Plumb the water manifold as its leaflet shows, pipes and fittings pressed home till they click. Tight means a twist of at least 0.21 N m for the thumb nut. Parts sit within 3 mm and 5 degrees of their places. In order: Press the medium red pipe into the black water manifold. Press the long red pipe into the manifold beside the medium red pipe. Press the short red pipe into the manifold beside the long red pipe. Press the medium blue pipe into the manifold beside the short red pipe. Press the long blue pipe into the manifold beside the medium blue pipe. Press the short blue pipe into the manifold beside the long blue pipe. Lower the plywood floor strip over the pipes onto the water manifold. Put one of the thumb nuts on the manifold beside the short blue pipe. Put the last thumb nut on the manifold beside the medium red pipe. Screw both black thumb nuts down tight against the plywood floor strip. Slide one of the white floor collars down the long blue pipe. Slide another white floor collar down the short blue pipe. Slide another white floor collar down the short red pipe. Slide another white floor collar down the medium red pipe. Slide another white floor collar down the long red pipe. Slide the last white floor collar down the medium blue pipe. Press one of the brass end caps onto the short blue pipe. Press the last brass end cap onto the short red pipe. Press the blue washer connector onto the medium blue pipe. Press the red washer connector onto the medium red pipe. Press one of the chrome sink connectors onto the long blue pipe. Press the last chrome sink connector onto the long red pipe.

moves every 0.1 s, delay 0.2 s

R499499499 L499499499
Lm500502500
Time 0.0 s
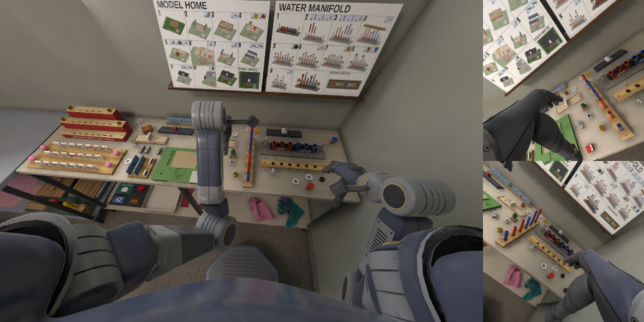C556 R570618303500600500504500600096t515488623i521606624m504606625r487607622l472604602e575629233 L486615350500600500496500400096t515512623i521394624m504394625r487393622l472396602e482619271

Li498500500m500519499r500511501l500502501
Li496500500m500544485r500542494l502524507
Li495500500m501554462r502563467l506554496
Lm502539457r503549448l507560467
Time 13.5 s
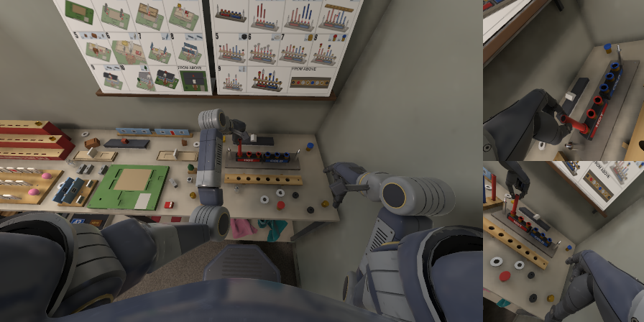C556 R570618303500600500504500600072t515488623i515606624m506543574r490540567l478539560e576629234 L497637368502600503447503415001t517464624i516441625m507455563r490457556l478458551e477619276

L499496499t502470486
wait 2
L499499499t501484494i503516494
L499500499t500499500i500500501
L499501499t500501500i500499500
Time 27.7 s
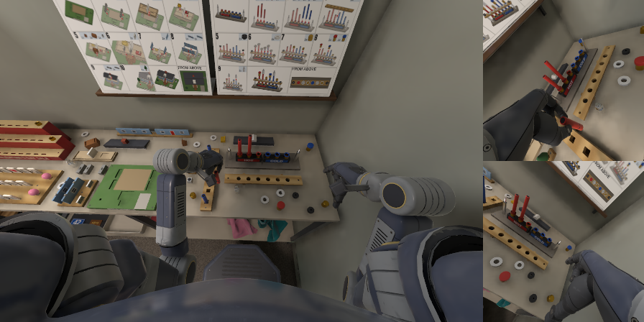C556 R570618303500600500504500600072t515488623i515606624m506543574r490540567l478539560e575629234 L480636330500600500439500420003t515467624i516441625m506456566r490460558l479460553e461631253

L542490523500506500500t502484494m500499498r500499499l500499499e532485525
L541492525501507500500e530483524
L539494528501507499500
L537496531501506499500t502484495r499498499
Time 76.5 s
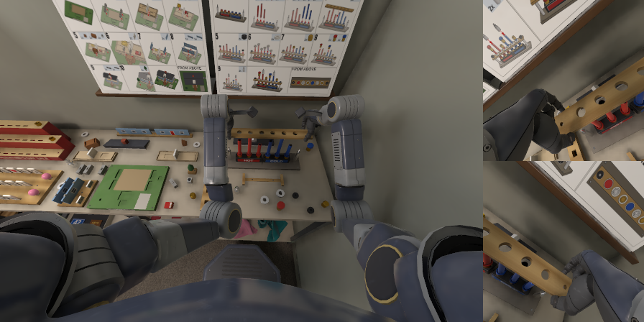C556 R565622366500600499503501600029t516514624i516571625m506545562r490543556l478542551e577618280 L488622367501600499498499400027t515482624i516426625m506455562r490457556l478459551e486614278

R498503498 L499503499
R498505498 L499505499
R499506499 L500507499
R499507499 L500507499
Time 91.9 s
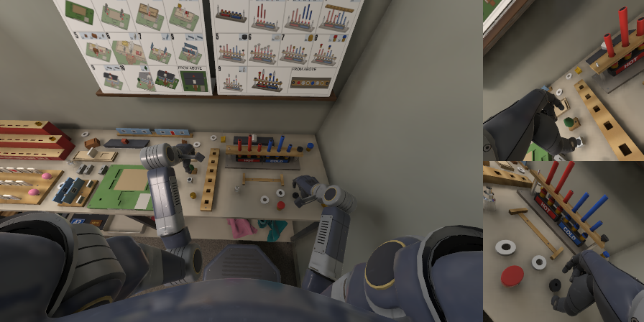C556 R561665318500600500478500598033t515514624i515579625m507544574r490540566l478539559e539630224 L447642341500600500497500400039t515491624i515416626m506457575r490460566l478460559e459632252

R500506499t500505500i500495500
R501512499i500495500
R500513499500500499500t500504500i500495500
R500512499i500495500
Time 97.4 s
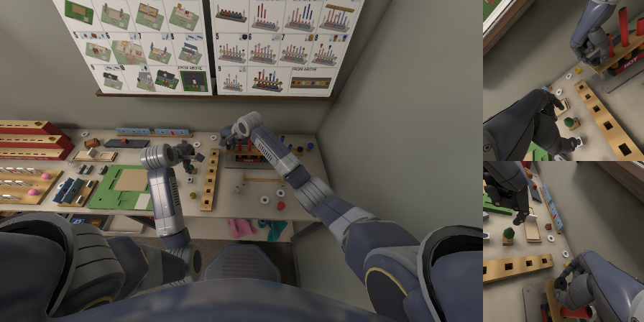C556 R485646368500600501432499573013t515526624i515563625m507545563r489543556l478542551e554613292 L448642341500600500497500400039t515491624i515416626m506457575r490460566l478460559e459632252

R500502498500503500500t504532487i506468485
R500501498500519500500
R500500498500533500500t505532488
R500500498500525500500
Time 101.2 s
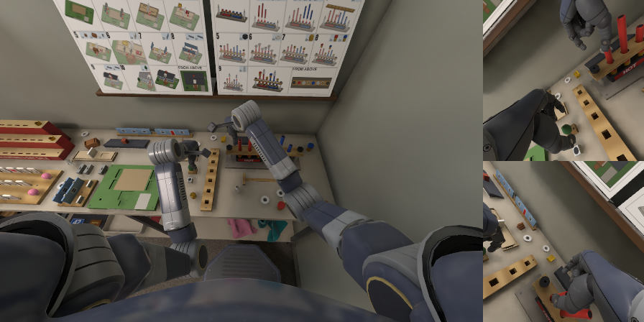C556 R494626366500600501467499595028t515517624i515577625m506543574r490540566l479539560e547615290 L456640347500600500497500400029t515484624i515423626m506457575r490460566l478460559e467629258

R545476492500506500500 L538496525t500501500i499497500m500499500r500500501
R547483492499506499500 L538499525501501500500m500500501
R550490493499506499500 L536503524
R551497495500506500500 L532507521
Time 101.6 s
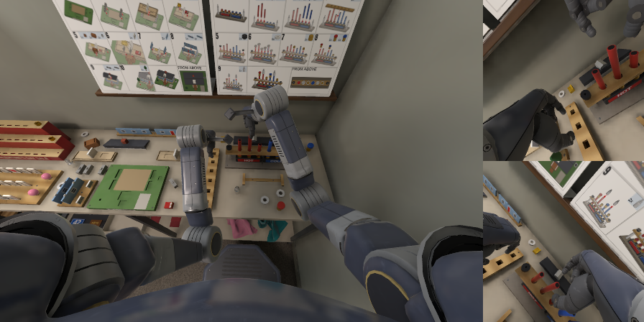C556 R512614362500600501477499597028t515517624i515577625m506543574r490540566l479539560e552615289 L473639359500600499497499400026t515482624i515425625m506456574r490460566l478461559e475624266

R550504496500506500500 L522512513e510493505
R548510497499506500500 L511515506
R546517498499507500500 L503514501
R544523500500507499500 L499510499
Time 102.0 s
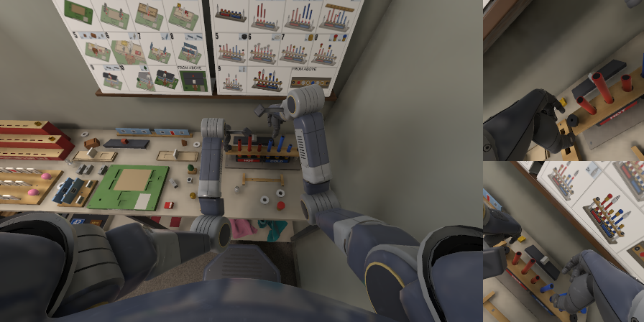C556 R535614361500600501486499599028t515517624i515577625m506543574r490540566l479539560e559619284 L485643367500600500496500400027t515483624i515424625m506457574r490460566l478461559e479621269

R542528502500506499500 L499505499
R538532503500506500500 L499501499
R534535504500506500500
R530537504500506499500
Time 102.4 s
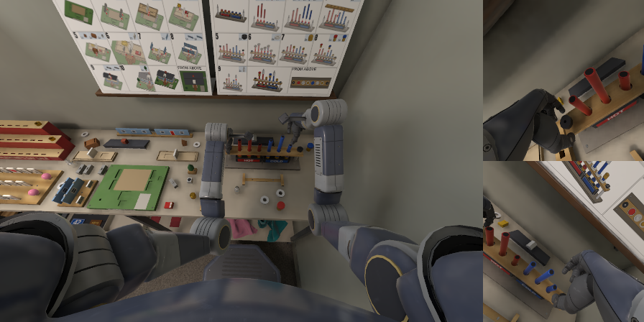C556 R554625361500600500496500600028t515517624i515577625m506543574r490540566l479539560e563624276 L485647367500600500496500400027t515483624i515424625m506457574r490460566l478461559e478622268

R523536504501505499500
R515532503
R507523501500501500500
R502513500
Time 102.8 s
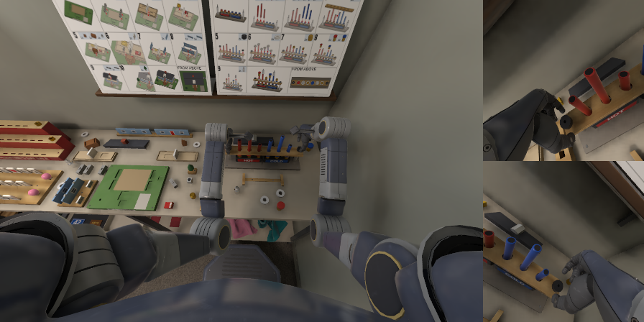C556 R566642364500600500504500600028t515517624i515577625m506543574r490540566l479539560e563627269 L485647367500600500496500400027t515483624i515424625m506457574r490460566l478461559e478622268

R499505499
hold
hold
hold
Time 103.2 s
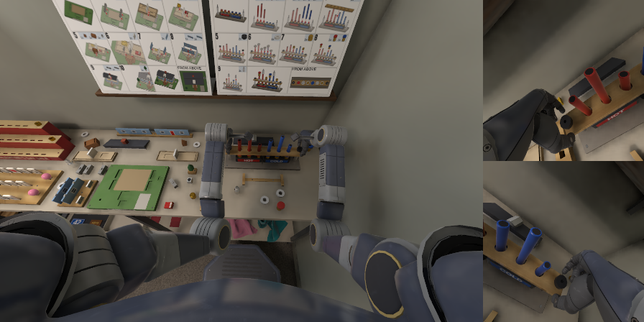C556 R568647364500600500504500600028t515517624i515577625m506543574r490540566l479539560e562627268 L485647367500600500496500400027t515483624i515424625m506457574r490460566l478461559e478622268

hold
R500499499
R503499495 L503499495
R509498487 L508499487500500499500
R509498480501499500500 L509498480
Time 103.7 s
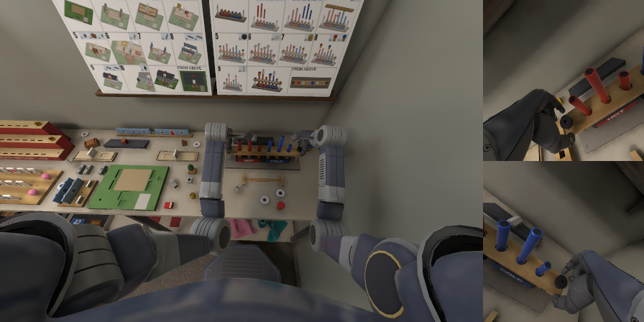C556 R568647363500600500504500600028t515517624i515577625m506543574r490540566l479539560e562628267 L486647366500600500496500400027t515483624i515424625m506457574r490460566l478461559e478622268

R505499477 L505499476
R497499478 L496500478
R487499483i501493500 L486500483i500505499
R480499492i502492500 L479500492
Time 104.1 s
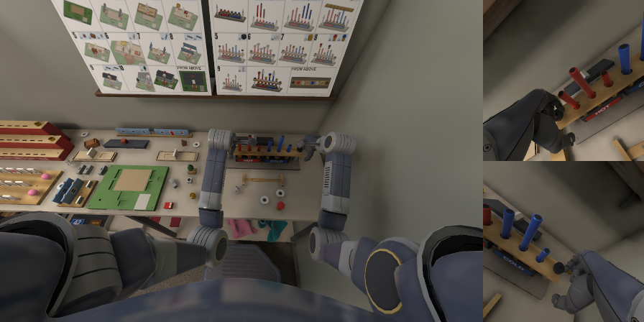C556 R571646355500600501504499600030t515517624i513581625m506543574r490540566l479539560e560630260 L488646358501600501496501400030t515483624i516419626m506457574r490460566l478461559e474626260

R476500502i503494500 L475501503i498505499
R481501511i502499500 L480501512
R491501517i501502501 L490502518i497495501
R503500516i500503501 L503501517i498494501
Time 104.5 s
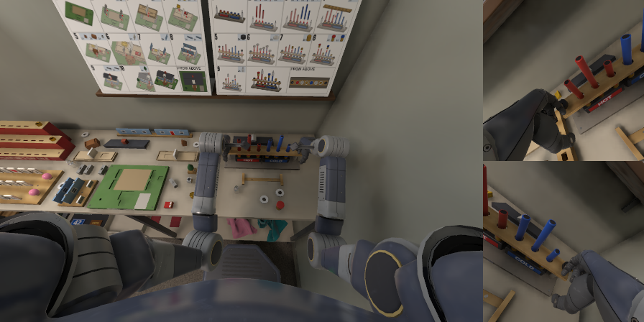C556 R564646356500600501503499600026t515517624i516572625m506543574r490540566l479539560e560630261 L481646359501600500496500400025t515483624i516430624m506457574r490460566l478461559e473627262

R513500510500500500500i499504500 L514500511i498492501
R519499502i499506500 L518499502
R522499495 L521498495i500497501
R518500488i498498500 L517499489i501503500
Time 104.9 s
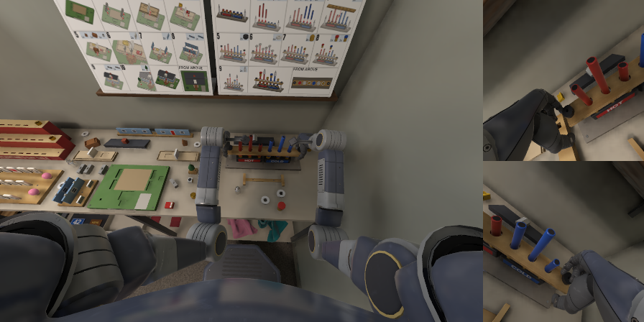C556 R567646360500600500502500600029t515517624i517580626m506543574r490540566l479539560e562629264 L485647363501600500497500400030t515483624i513419625m506457574r490460566l478461559e477624264

R509500483i498493500 L509499483i502507500
R498500481i499490499 L498499482i502510500
R487499484i500490499 L487500484i502512500
R480499492 L479500492i500510499
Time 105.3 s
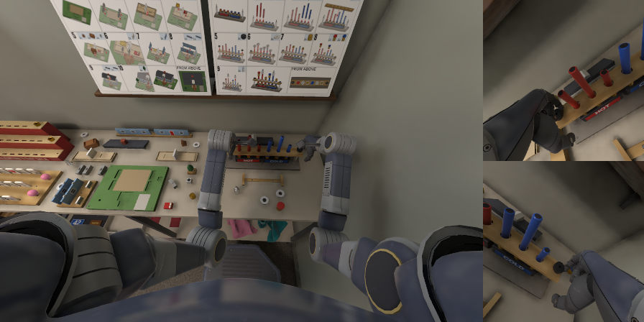C556 R570647355500600501504499600029t515517624i514579625m506543574r490540566l479539560e560630260 L488647358501600500496500400031t515483624i515418626m506457574r490460566l478461559e474626260

R478499503i501497500 L475501503i499508499e501499504
R484501511i501501501 L483502512i499501499
R493501516i500503501 L494501517i499498500
R504500515i500505501 L504500515i498494501
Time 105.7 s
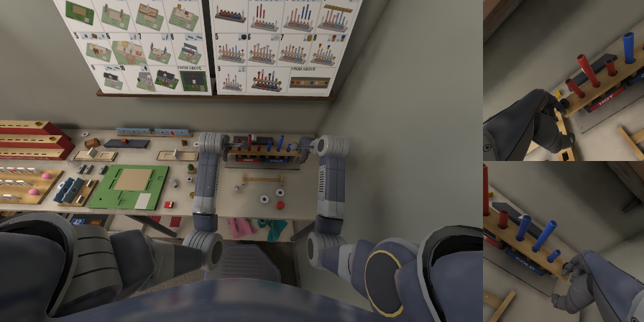C556 R564646355500600501503499600025t515517624i515571624m506543574r490540566l479539560e560631260 L482646358501600500496500400024t515483624i516430625m506457574r490460566l478461559e473627261

R513500510i499508501 L513500510i498490502
R519500503i499508501 L519500503i499490501
R523500496i498506500 L524499496i500493500
R521500489i498500499 L520499489i502500500
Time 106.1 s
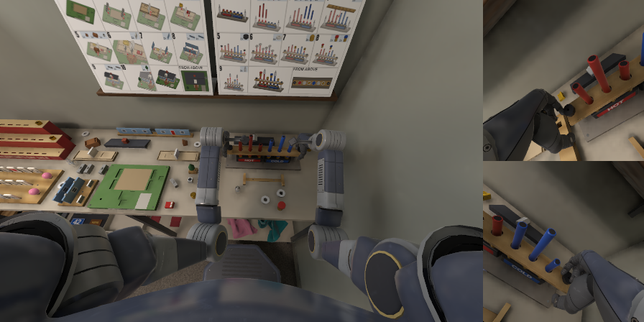C556 R567646360500600500502500600029t515517624i517579626m506543574r490540566l479539560e563629264 L484647363501600500497500400029t515483624i513421626m506457574r490460566l478461559e478624265

R511500482i498495499 L511499483
R498499481i499492500 L499499481i502508500
R487499484i500493500 L487499483i501510500
R481499493i501494500 L480500492i500511500
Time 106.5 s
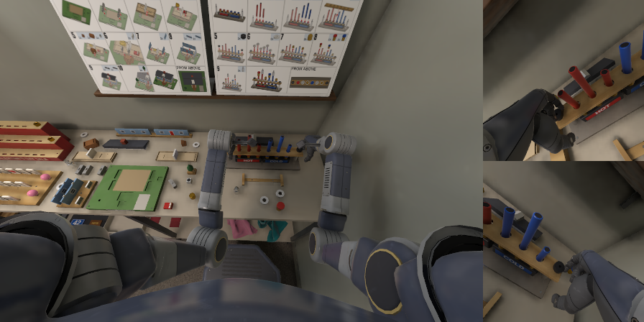C556 R570647355500600501504499600030t515517624i514580625m506543574r490540566l479539560e560630260 L488647358501600501496501400032t515483624i516416626m506457574r490460566l478461559e474626260

R478499503 L476501503i499508499
R482500512 L481501512i498501500
R492501517i501503500 L491502516i498496500
R504500516i500505501 L503501515i497493501
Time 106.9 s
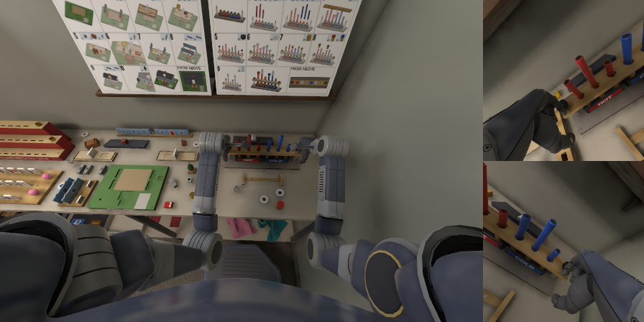C556 R564647356500600501503499600025t515517624i515570625m506543574r490540566l479539560e560630261 L481647359501600500496500400023t515483624i517432624m506457574r490460566l478461559e473626263

R514500511i499508501 L513500511i498490501
R519499503i499507501 L519499503i499490501
R523499496i498507500 L522499496i500493501
R520500489 L519499489
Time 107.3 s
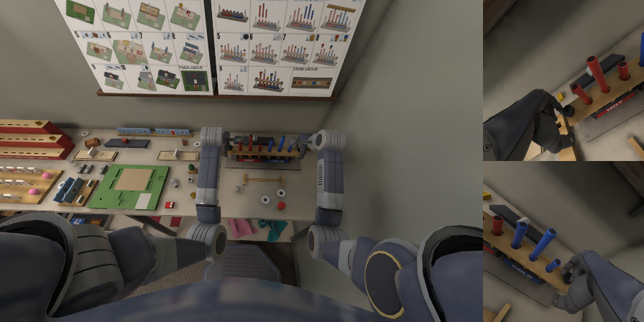C556 R567647360500600500502500600029t515517624i517579626m506543574r490540566l479539560e562629264 L485647363501600500497500400029t515483624i513421625m506457574r490460566l478461559e477624265

R510500482i498495500 L510499482i502504500
R498499481i499492500 L498499481i502508500
R488499484i500490500 L487499484i501511499e495504491
R481499492i501490499 L480500492i500512499
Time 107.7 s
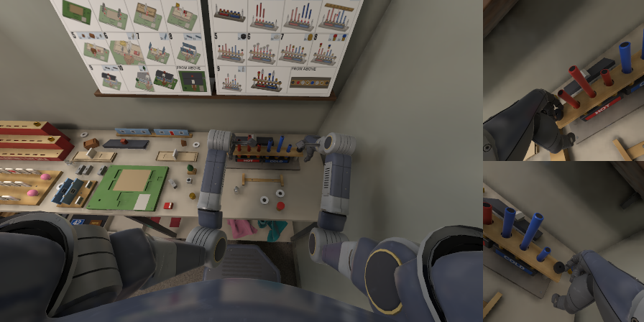C556 R570647355500600501504499600031t515517624i513583626m506543574r490540566l479539560e560630259 L488647358501600500496500400032t515483624i516415626m506457574r490460566l478461559e474626260

R477500502i502492499 L476501502i499510499
R481500511 L478501511i497504499
R490501517i501503501 L490502516i497497500
R503501516i500504501 L503501516i497494501
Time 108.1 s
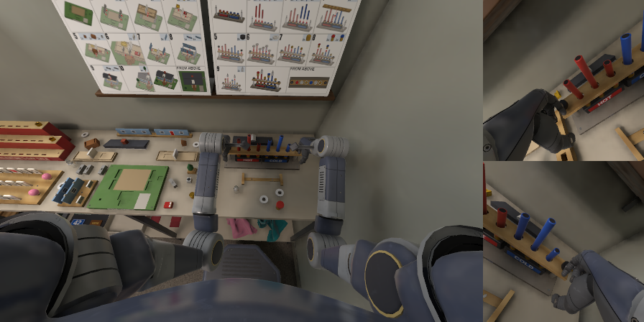C556 R564647356500600501504499600025t515517624i515570624m506543574r490540566l479539560e560630261 L481647359501600500496500400023t515483624i517432624m506457574r490460566l478461559e474626263

R514500510i500506501 L514500510i498493501
R515499504i499506501 L515498504i500494501
R513499500i498507501 Li500496501
Ri498502500 L506499497
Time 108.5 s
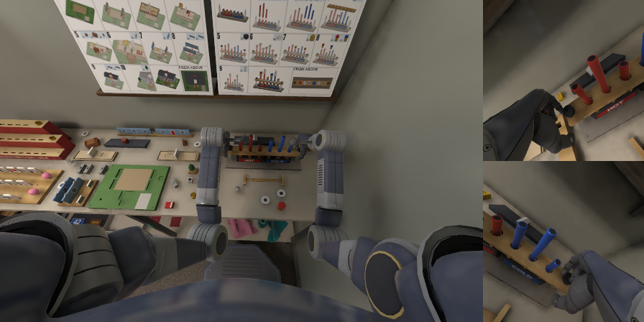C556 R566647360500600500502500600028t515517624i517576626m506543574r490540566l479539560e562629264 L484647363501600500497500400028t515483624i513422625m506457574r490460566l478461559e478624265

Ri498499500 L504499497i501502500
Ri498496500 Li502504500
Ri498495499 Li502505500
Ri499493499 Li502506499
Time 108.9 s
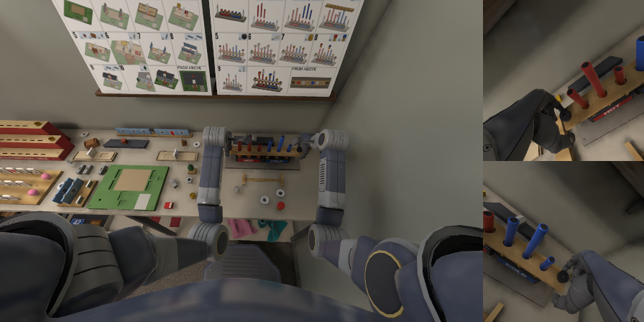C556 R567647360500600501503499600031t515517624i515582626m506543574r490540566l479539560e561629264 L484647363500600500497500400030t515483624i513419626m506457574r490460566l478461559e477624265

Ri500492499 Li502507499
R503499496i500492499 L503499497i502507499
R507499494i500491499 L508499495i502508500
R512499492i501490499 L513499492
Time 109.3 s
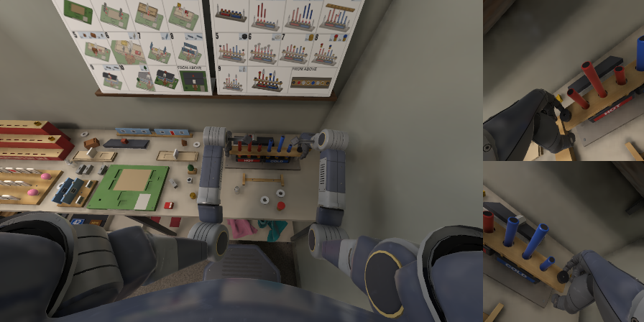C556 R567647360500600501503499600030t515517624i514581625m506543574r490540566l479539560e562629264 L485647363501600500497500400029t515483624i514420625m506457574r490460566l478461559e477624265

R511499489i501489499 L512499489i502509499
R506499487i501489499 L507499486i501510499
R499499485i502490500 L499499484i501510499
R493499484 L492500485i500507499
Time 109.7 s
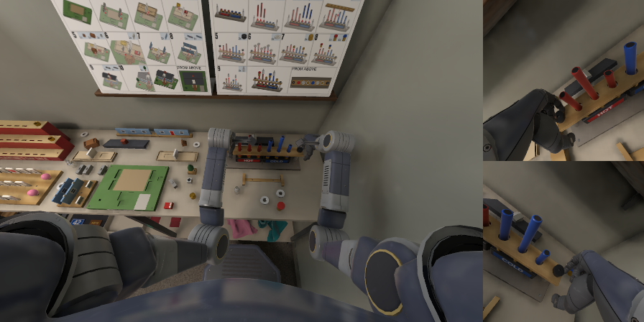C556 R571647357500600501504499600028t515517624i514576625m506543574r490540566l479539560e561629262 L489647360501600500496500400027t515483624i516424625m506457574r490460566l478461559e476625262

R488500488 L488501489i499502500
R486500494i500503500 L487500494i499496501
R486500501i499506500 L486500500i499494501
R487500505i499506500 L487500505i499493500
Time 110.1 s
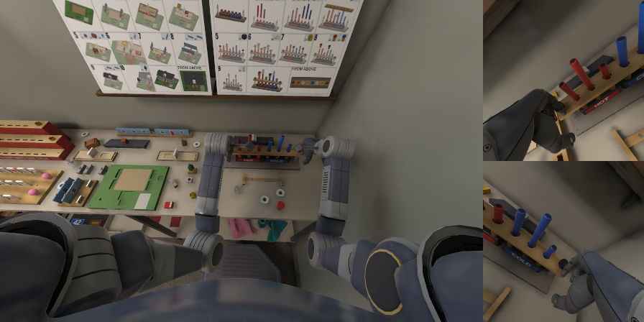C556 R568647353500600501503499600025t515517624i516570625m506543574r490540566l479539560e560631258 L485647356501600500496500400024t515483624i516430625m506457574r490460566l478461559e473627260

R490500510i500506501 L489500510i499492500
R494500513i500507501 L493501514i498491501
R500500513i499508501 L500501514i498489501
R507500511i499508501 L507500511i499490501
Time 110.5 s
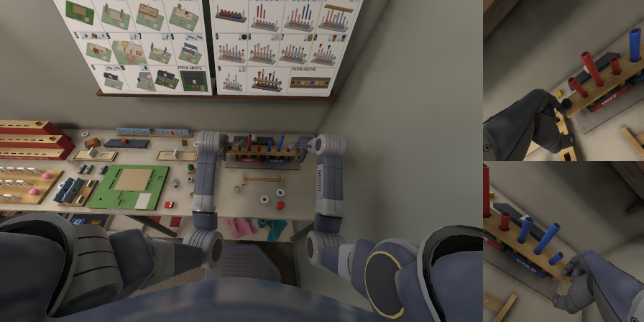C556 R563647357500600500503500600025t515517624i516572625m506543574r490540566l479539560e560630262 L480647360501600500497500400025t515483624i515429625m506457574r490460566l478461559e474626263

R512499507i499505500 L512499506i500495500
R516499502 L513499501
R517499497i498501499 L514498497i501501500
R515499494i498498500 L513498495i501503500
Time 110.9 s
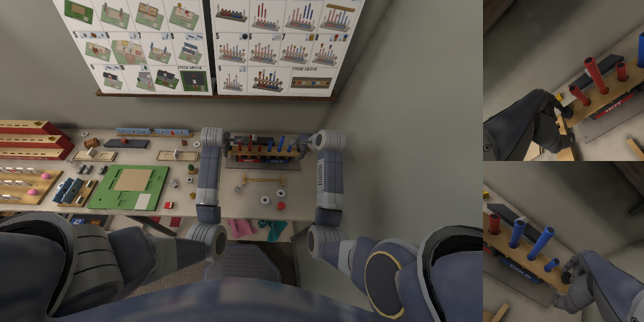C556 R567647360500600500503500600031t515517624i516582626m506543574r490540566l479539560e561629264 L484647363501600500496500400031t515483624i514417625m506457574r490460566l478461559e476624264

R511499491i499495500 L510499492i501506500e504499495
R506499488i500493500 L506500489i501507500
R500499486i500493500 L499500486i501507500
R493499486i501494499 L493500485i500507500
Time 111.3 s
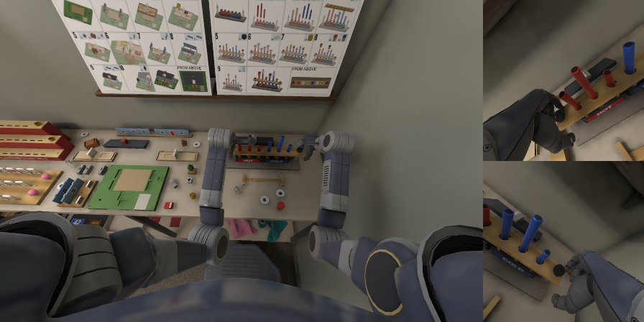C556 R571647357500600500503500600030t515517624i514581626m506543574r490540566l479539560e561629262 L489647360501600500496500400030t515483624i515419626m506457574r490460566l478461559e476625262

R488499489i501494499 L487500488i500508499
R484500493 L483500493i499507499
R482500499i502497500 L481500500
R483500506i501500501 L484501506i499499500
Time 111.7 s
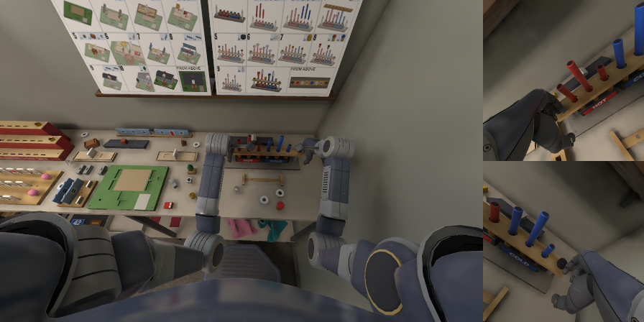C556 R568647353500600501504499600026t515517624i514573624m506543574r490540566l479539560e559631258 L485647356500600500496500400025t515483624i516428625m506457574r490460566l478461559e473627259

R489500511i501502501 L489501511i499497500
R495500513i500503501 L495500513i499495501
R501500512i500505501 L501499512i499493501
R507499509i499506500 L507500510i499492501
